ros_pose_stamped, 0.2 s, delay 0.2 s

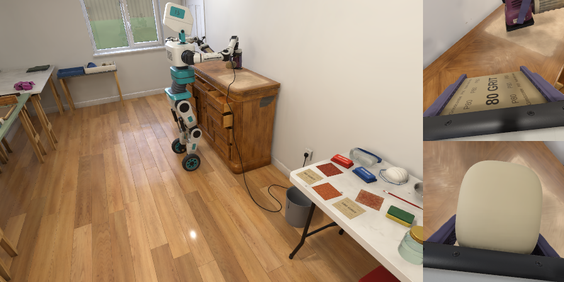R 593 -72 1043, 13 10 -99, 56 -83 -1, 98. L 489 246 1095, 50 -59 -63, -76 -65 1, 111. Base. Camera -663 -2269 1669, 34 79 -52, 91 -42 -4
right_pose: {position: {x: 0.5928, y: -0.0724, z: 1.0432}, orientation: {x: -0.954, y: -0.290, z: -0.074, w: 0.029}}
right_gripper: {position: 0.0976}
left_pose: {position: {x: 0.4894, y: 0.2462, z: 1.0954}, orientation: {x: 0.821, y: -0.377, z: 0.388, w: 0.182}}
left_gripper: {position: 0.1113}
base: {forward: 0.0000, left: 0.0000, turn_left: 0.000}

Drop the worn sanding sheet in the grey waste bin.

right_pose: {position: {x: 0.5917, y: -0.0724, z: 1.0469}, orientation: {x: -0.953, y: -0.293, z: -0.075, w: 0.028}}
right_gripper: {position: 0.0878}
left_pose: {position: {x: 0.4736, y: 0.2835, z: 1.1015}, orientation: {x: 0.838, y: -0.342, z: 0.391, w: 0.167}}
left_gripper: {position: 0.1000}
base: {forward: 0.0001, left: -0.0001, turn_left: 0.000}
